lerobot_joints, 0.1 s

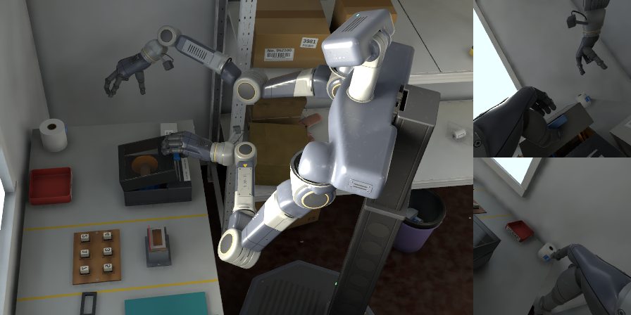R joints 0 74 14 28 22 -67 -51, 763 -137 202, 16 13 -98, 75 62 21, 96, tips 15 -10 124, 23 99 126, 6 104 125, -10 40 66, -21 39 59. L joints 20 33 -88 97 -51 -80 87, 540 9 161, 75 3 -66, -65 -15 -75, 37, tips 15 -20 125, 21 -72 125, 4 -72 125, -12 -73 122, -27 -75 109. Torso joints 589. Base. Camera 12 1250 1549, 17 -67 -72, -95 -32 7
{"right_j1.pos": 0.2, "right_j2.pos": 73.7, "right_j3.pos": 14.1, "right_j4.pos": 28.3, "right_j5.pos": 22.5, "right_j6.pos": -67.2, "right_j7.pos": -50.6, "right_grip.pos": 100, "right_thumb_x.pos": 15.1, "right_thumb_y.pos": -9.7, "right_thumb_z.pos": 123.8, "right_index_x.pos": 23.3, "right_index_y.pos": 98.9, "right_index_z.pos": 126.4, "right_middle_x.pos": 6.2, "right_middle_y.pos": 103.6, "right_middle_z.pos": 125.3, "right_ring_x.pos": -9.9, "right_ring_y.pos": 39.8, "right_ring_z.pos": 66.4, "right_little_x.pos": -21.0, "right_little_y.pos": 38.9, "right_little_z.pos": 59.4, "left_j1.pos": 20.1, "left_j2.pos": 33.4, "left_j3.pos": -88.2, "left_j4.pos": 97.3, "left_j5.pos": -50.9, "left_j6.pos": -79.9, "left_j7.pos": 87.5, "left_grip.pos": 38, "left_thumb_x.pos": 14.8, "left_thumb_y.pos": -20.3, "left_thumb_z.pos": 124.6, "left_index_x.pos": 20.9, "left_index_y.pos": -72.1, "left_index_z.pos": 125.4, "left_middle_x.pos": 4.1, "left_middle_y.pos": -72.1, "left_middle_z.pos": 125.5, "left_ring_x.pos": -12.4, "left_ring_y.pos": -73.0, "left_ring_z.pos": 121.7, "left_little_x.pos": -27.2, "left_little_y.pos": -75.0, "left_little_z.pos": 109.1, "t1.pos": 588.7, "forward.pos": 0.0, "left.pos": 0.0, "turn_left.pos": 0.0}

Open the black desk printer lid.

{"right_j1.pos": 0.2, "right_j2.pos": 73.7, "right_j3.pos": 14.1, "right_j4.pos": 28.1, "right_j5.pos": 22.5, "right_j6.pos": -67.1, "right_j7.pos": -50.6, "right_grip.pos": 100, "right_thumb_x.pos": 15.2, "right_thumb_y.pos": -9.8, "right_thumb_z.pos": 123.4, "right_index_x.pos": 23.6, "right_index_y.pos": 103.5, "right_index_z.pos": 124.7, "right_middle_x.pos": 7.0, "right_middle_y.pos": 103.6, "right_middle_z.pos": 125.3, "right_ring_x.pos": -10.0, "right_ring_y.pos": 39.9, "right_ring_z.pos": 66.6, "right_little_x.pos": -20.6, "right_little_y.pos": 38.9, "right_little_z.pos": 59.2, "left_j1.pos": 19.7, "left_j2.pos": 38.4, "left_j3.pos": -79.1, "left_j4.pos": 102.5, "left_j5.pos": -35.8, "left_j6.pos": -79.3, "left_j7.pos": 81.5, "left_grip.pos": 37, "left_thumb_x.pos": 14.7, "left_thumb_y.pos": -21.6, "left_thumb_z.pos": 124.5, "left_index_x.pos": 20.9, "left_index_y.pos": -72.3, "left_index_z.pos": 125.4, "left_middle_x.pos": 4.1, "left_middle_y.pos": -72.8, "left_middle_z.pos": 125.6, "left_ring_x.pos": -12.4, "left_ring_y.pos": -73.2, "left_ring_z.pos": 121.7, "left_little_x.pos": -27.2, "left_little_y.pos": -75.5, "left_little_z.pos": 109.1, "t1.pos": 589.3, "forward.pos": 0.0, "left.pos": 0.1, "turn_left.pos": 0.0}
